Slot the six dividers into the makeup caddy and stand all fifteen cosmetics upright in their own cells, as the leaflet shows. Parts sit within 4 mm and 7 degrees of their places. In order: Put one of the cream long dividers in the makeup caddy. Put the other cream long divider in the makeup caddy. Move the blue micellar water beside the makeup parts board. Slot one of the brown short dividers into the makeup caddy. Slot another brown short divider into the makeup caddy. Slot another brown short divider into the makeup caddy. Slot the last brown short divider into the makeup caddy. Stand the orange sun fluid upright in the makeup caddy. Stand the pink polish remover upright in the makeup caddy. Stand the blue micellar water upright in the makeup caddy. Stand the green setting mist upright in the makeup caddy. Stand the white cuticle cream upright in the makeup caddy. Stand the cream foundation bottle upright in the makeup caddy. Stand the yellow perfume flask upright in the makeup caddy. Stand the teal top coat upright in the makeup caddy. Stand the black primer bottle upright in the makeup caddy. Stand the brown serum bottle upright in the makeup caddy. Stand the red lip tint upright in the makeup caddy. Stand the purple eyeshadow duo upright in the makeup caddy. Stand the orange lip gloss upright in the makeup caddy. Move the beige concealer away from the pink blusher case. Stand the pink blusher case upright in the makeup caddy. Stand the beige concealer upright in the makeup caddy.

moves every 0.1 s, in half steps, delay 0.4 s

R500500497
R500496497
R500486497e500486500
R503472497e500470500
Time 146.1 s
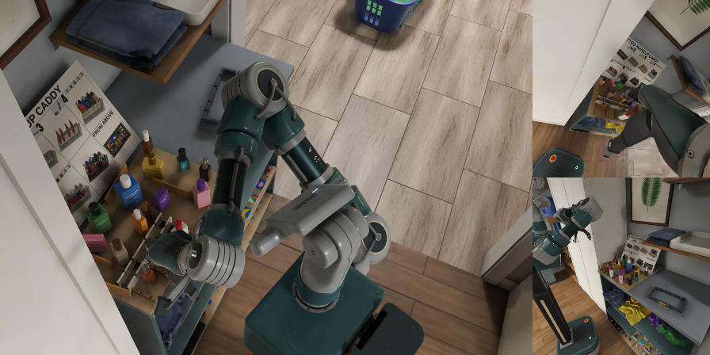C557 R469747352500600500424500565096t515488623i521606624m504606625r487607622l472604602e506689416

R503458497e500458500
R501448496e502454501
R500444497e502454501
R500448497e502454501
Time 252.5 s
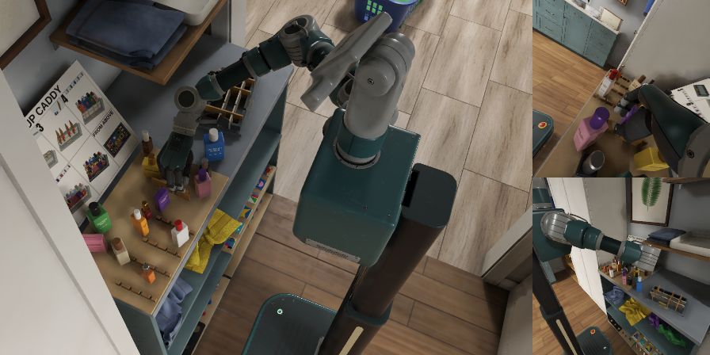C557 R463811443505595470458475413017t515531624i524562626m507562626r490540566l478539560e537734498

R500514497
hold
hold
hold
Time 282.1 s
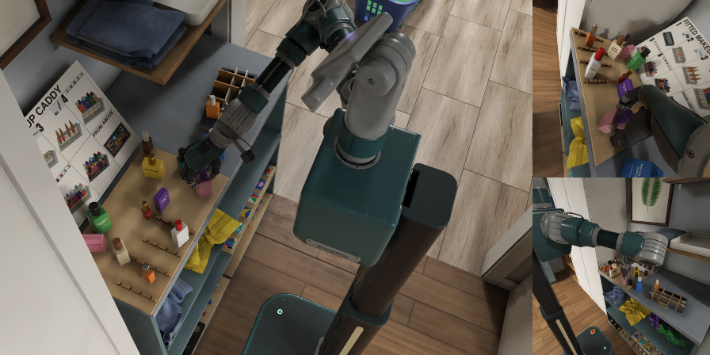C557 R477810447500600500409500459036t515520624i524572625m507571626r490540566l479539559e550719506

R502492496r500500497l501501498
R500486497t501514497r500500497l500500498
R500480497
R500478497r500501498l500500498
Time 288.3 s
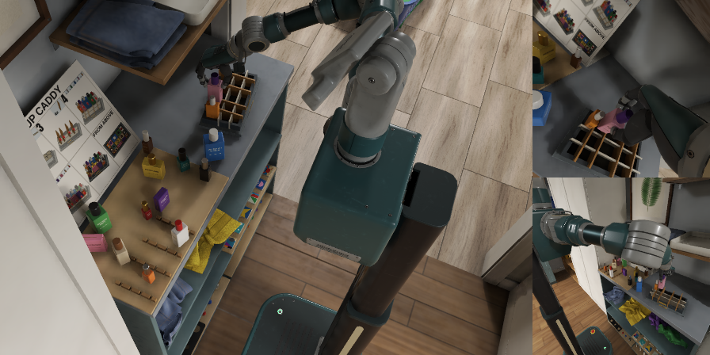C557 R482794518499600499402499522033t515522624i524570625m506570625r490543556l478542551e578706506

R502512496
R502510496
R501512494
R501512494
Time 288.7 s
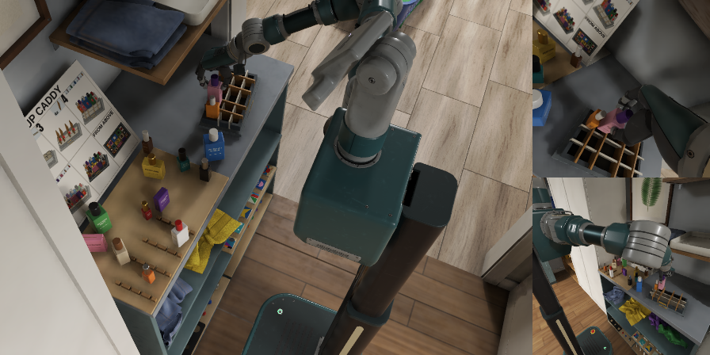C557 R482797518499600499402499522033t515522624i524570625m506570626r490543556l478542551e577706507

R502510496
R505506496
R506506495
R505506494
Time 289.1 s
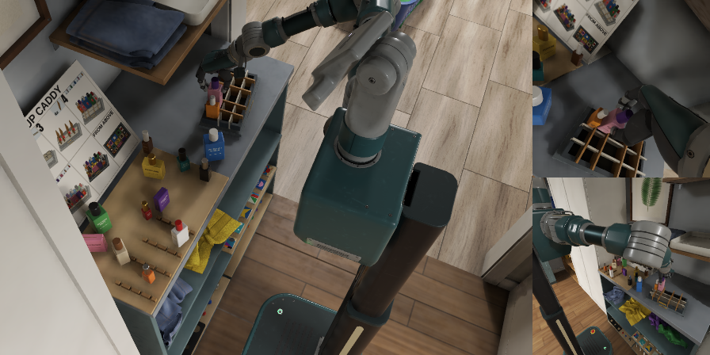C557 R482800517499600499402499522033t515522624i524570625m506570625r490543556l478542551e575707507

R504508495t500514497i499493498m500493498
R501512494
R499522496
R498530497
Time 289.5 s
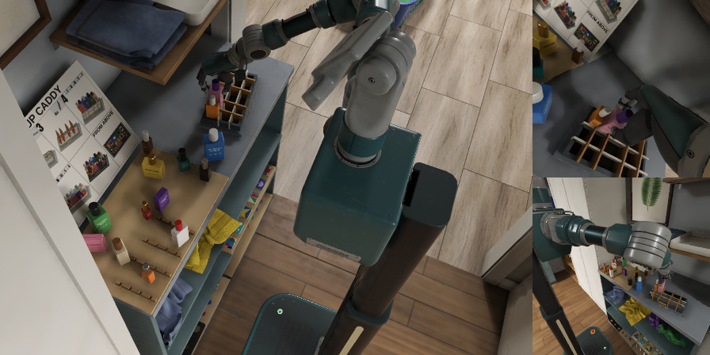C557 R483801518499600499402499522033t515522624i524570625m506570625r490543556l478542551e575707507

R499524496
R499514496
hold
hold
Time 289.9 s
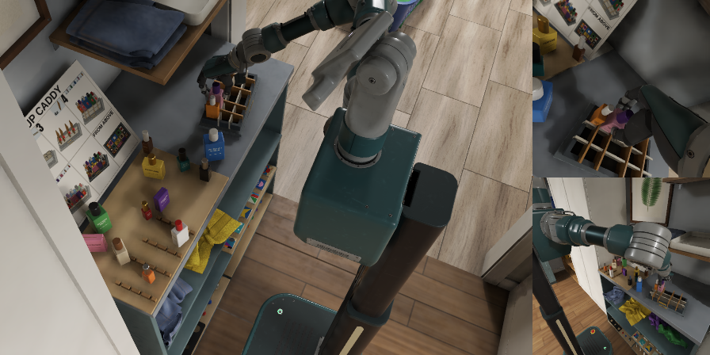C557 R482805517499600499402499522033t514522624i524570625m507570626r490543556l478542551e573708507

hold
Rt501507499i499497499m500496499
R502498496t501500500i500500501m500499500
R502496496t500499500i500501500m500501500
R501492494t500499500i500501500m500502500
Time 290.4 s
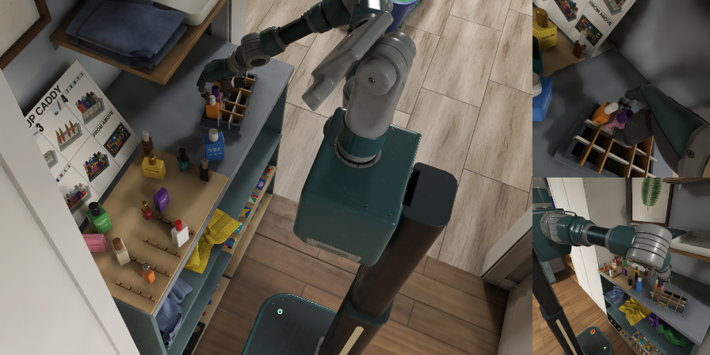C557 R482808518499600499402499522033t514522624i524570625m507570626r490543556l478542551e571709507

R501478494t499498500i500502500m500503500
R501460492500502500500t500498500i500503500m500503500
R503438483500510500500t500493500i500507500m500508500r500499504l500499503
R501424474500518500500t500495500r500499503
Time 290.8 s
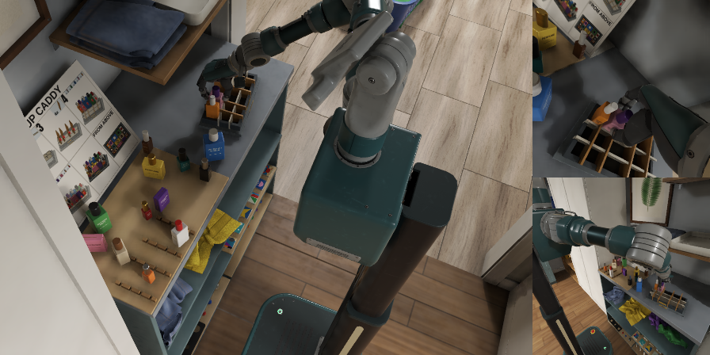C557 R482808518499600499402499522036t515520624i524571625m507571626r490543556l478542551e571709507

R503428463502526499500r500498507l501498506
R501444457502534499500r500499504l500499503
R500464453500538500500m499500499l500500503
R500478453499538498500r500500502l500500502
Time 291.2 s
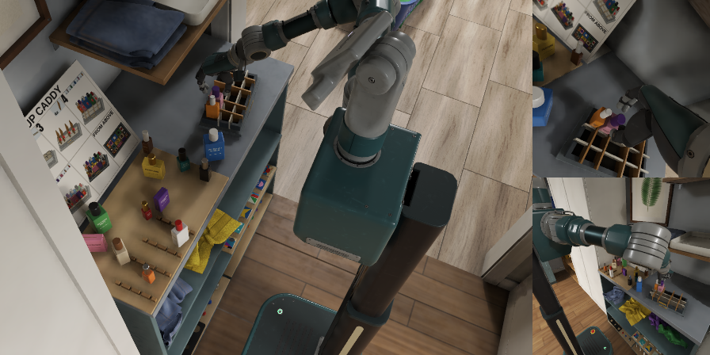C557 R482798516498600499404499526046t515516624i524576625m507577626r490542557l478541552e576707507

R499488451499538498500
R499494451502538499500r500500502e464498509
R499498451502538499500r500500502l500500501
R500498453500538500500
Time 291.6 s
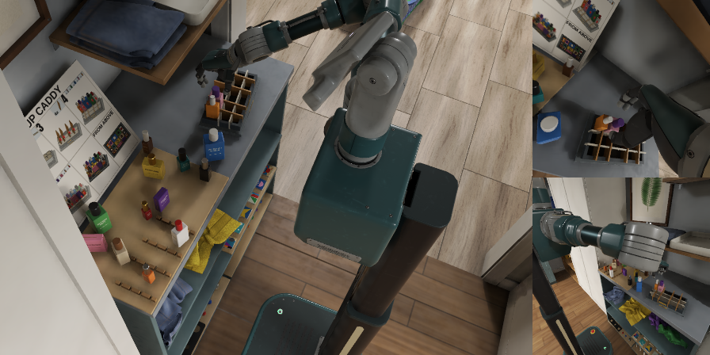C557 R482788508498600500413499549051t514514624i524579625m506580625r490541562l478540557e580706506

R503502453499538498500
R502502454499538498500r500499501l501499501
R500504453500538500500
R501510450502538499500
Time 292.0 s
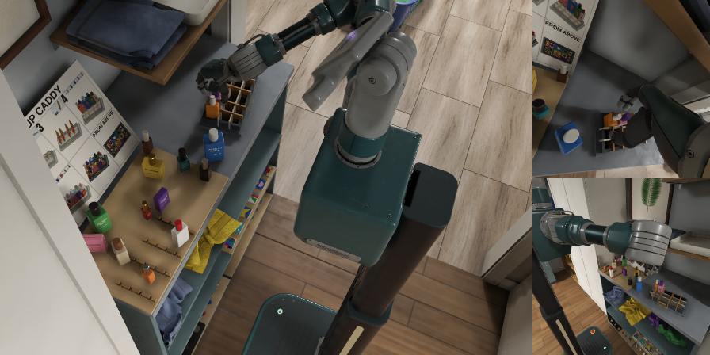C557 R482786498499600501429499571051t514514624i524579625m506580625r490541565l478540558e573706507

R500520453500538497500e426514497
R500534456499536498500
R500552463500532500500
R502566469500524500500
